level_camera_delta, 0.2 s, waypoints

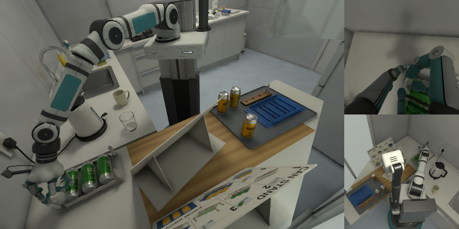R -525 536 205, -21 79 -57, 28 61 75, 21, tips 0 -2 148, 26 -8 109, 16 22 109, -15 21 108, -26 -8 109. Camera 637, -9 67 74, 99 13 0

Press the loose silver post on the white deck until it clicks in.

R502513503501500499499t500502499i500500500m500500500r500500501l500500500
